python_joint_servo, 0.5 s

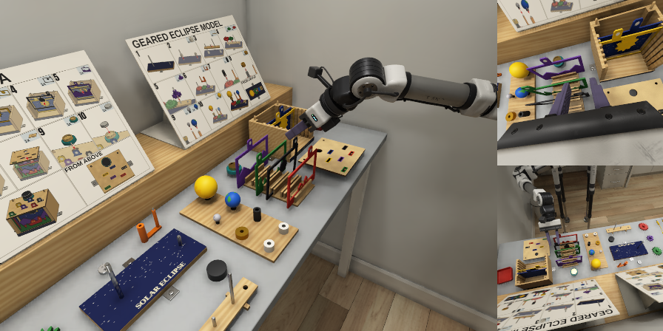R joints 83 74 -87 123 -124 62 33, 773 -121 891, 69 11 -71, 16 -99 0, 36. Torso joints 605. Base. Camera 348 462 1260, 60 -58 -55, -71 -70 -4
arm.servo_j([1.441, 1.298, -1.519, 2.139, -2.172, 1.086, 0.578])
arm.gripper.move(0.036)
torso.move(0.605)
base.move(0.000, 0.000, 0.000)

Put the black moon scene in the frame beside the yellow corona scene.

arm.servo_j([1.458, 1.267, -1.562, 2.154, -2.217, 1.073, 0.583])
